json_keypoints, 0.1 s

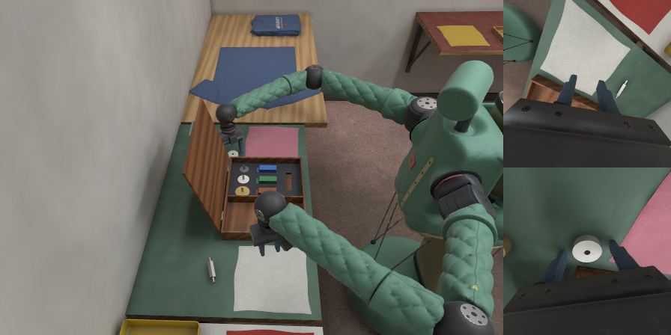R 877 -250 17, -10 18 -98, -86 -51 -1, 78. L 695 378 201, 0 0 -100, 94 34 0, 38. Base. Camera 689 1015 1189, 6 -71 -70, -100 -5 -3
{"right": {"points": [888.4, -271.7, 134.2, 918.8, -225.7, 16.9, 834.5, -275.3, 16.4]}, "left": {"points": [695.0, 378.8, 321.1, 722.6, 388.2, 201.1, 667.8, 368.6, 201.1]}, "base": [0.0, 0.0, 0.000]}

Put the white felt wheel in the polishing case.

{"right": {"points": [888.9, -271.9, 133.7, 902.5, -235.8, 16.3, 851.9, -265.6, 16.0]}, "left": {"points": [695.1, 378.8, 321.1, 722.7, 388.2, 201.1, 667.9, 368.5, 201.1]}}
